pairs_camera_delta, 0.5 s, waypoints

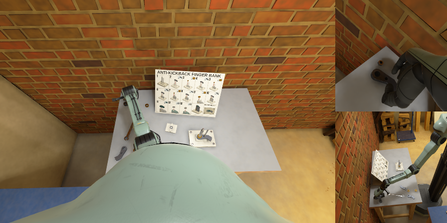R -267 -71 1050, -5 57 82, -21 -81 55, 18, tips 22 30 129, 23 82 130, 8 52 90, -13 48 80. Base. Camera 1709, 0 -53 -85

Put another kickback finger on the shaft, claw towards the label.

position x=-4 y=+10 z=+22 rotation rx=+0.1 ry=+0.0 rz=+0.0 grip=+1 thumb thumb_x=+0 thumb_y=+1 thumb_z=+0 index index_x=+0 index_y=+0 index_z=+0 middle middle_x=+0 middle_y=+0 middle_z=+0 ring ring_x=+0 ring_y=+0 ring_z=+0 | base forward=+0 left=+0 turn_left=+0.0
